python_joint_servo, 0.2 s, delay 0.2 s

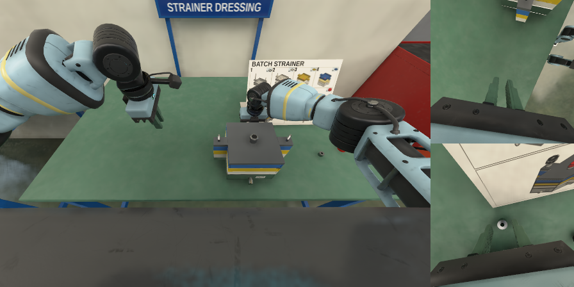R joints 99 17 -103 53 -91 68 38, 632 -167 30, 8 0 -100, 1 -100 0, 41. L joints 104 42 -74 114 83 -100 -19, 465 174 245, 15 -1 -99, -99 -1 -15, 16. Torso joints 461. Base. Head 0 54. Camera 152 0 568, 58 0 -81, 0 -100 0
right.servo_j([1.735, 0.290, -1.803, 0.925, -1.591, 1.179, 0.658])
right.gripper.move(0.041)
left.servo_j([1.815, 0.724, -1.292, 1.987, 1.446, -1.738, -0.336])
left.gripper.move(0.016)
torso.move(0.461)
base.move(0.000, 0.000, 0.000)
head.move(-0.001, 0.951)

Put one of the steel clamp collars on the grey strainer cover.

right.servo_j([1.717, 0.280, -1.804, 0.901, -1.595, 1.164, 0.647])
head.move(-0.003, 0.950)
